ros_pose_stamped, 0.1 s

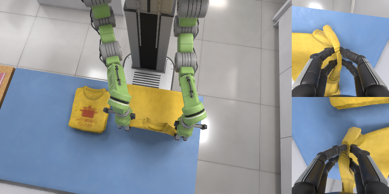R 554 -11 949, 20 5 -98, -98 5 -20, 0, tips 20 10 139, 18 18 152, -18 6 147, -18 -7 149. L 557 250 948, 20 -6 -98, 98 3 20, 0, tips 18 1 147, 18 -13 148, -18 -7 149, -18 6 146. Base. Camera 725 122 2000, -30 -6 -95, -16 99 -1
right_pose: {position: {x: 0.5539, y: -0.0106, z: 0.9489}, orientation: {x: -0.687, y: 0.719, z: -0.052, w: 0.090}}
right_gripper: {position: 0.0000}
right_thumb: {thumb_x: 0.0198, thumb_y: 0.0099, thumb_z: 0.1388}
right_index: {index_x: 0.0184, index_y: 0.0184, index_z: 0.1523}
right_middle: {middle_x: -0.0184, middle_y: 0.0055, middle_z: 0.1468}
right_ring: {ring_x: -0.0184, ring_y: -0.0071, ring_z: 0.1487}
left_pose: {position: {x: 0.5568, y: 0.2501, z: 0.9478}, orientation: {x: 0.694, y: 0.712, z: 0.050, w: 0.093}}
left_gripper: {position: 0.0000}
left_thumb: {thumb_x: 0.0180, thumb_y: 0.0012, thumb_z: 0.1466}
left_index: {index_x: 0.0184, index_y: -0.0130, index_z: 0.1482}
left_middle: {middle_x: -0.0184, middle_y: -0.0066, middle_z: 0.1493}
left_ring: {ring_x: -0.0184, ring_y: 0.0058, ring_z: 0.1456}
base: {forward: 0.0000, left: 0.0000, turn_left: 0.000}

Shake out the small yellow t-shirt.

right_pose: {position: {x: 0.5527, y: -0.0105, z: 0.9499}, orientation: {x: -0.687, y: 0.719, z: -0.052, w: 0.090}}
right_gripper: {position: 0.0002}
right_thumb: {thumb_x: 0.0178, thumb_y: 0.0185, thumb_z: 0.1350}
right_index: {index_x: 0.0184, index_y: -0.0315, index_z: 0.1207}
right_middle: {middle_x: -0.0184, middle_y: -0.0300, middle_z: 0.1236}
right_ring: {ring_x: -0.0184, ring_y: 0.0308, ring_z: 0.1231}
left_pose: {position: {x: 0.5556, y: 0.2503, z: 0.9487}, orientation: {x: 0.694, y: 0.712, z: 0.050, w: 0.093}}
left_thumb: {thumb_x: 0.0180, thumb_y: -0.0233, thumb_z: 0.1307}
left_index: {index_x: 0.0184, index_y: 0.0258, index_z: 0.1243}
left_middle: {middle_x: -0.0184, middle_y: 0.0330, middle_z: 0.1220}
left_ring: {ring_x: -0.0184, ring_y: -0.0264, ring_z: 0.1248}
base: {forward: 0.0453, left: 0.0000, turn_left: -0.001}
